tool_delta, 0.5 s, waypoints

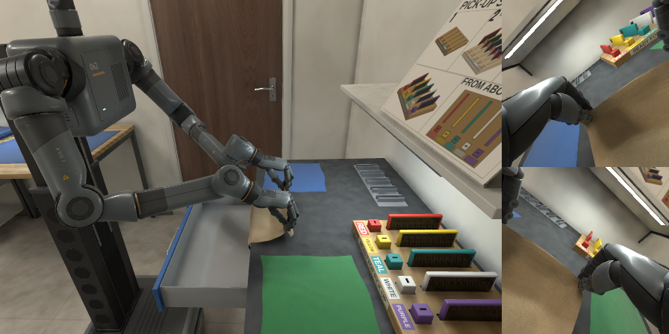R 82 511 654, 31 95 -1, 95 -31 -5, 0, tips 17 40 124, 24 52 125, 6 52 127, -13 47 121. L 96 512 850, 31 95 -2, -95 31 4, 0, tips 16 -40 125, 24 -55 126, 6 -54 127, -13 -47 121. Base. Camera 1379, -2 45 89, 100 5 0

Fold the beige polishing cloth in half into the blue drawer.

R500501523508500500500t506536481i498479490m500485492r500501500 L500500522492500500500t506460481i498523489m500515491r500500500
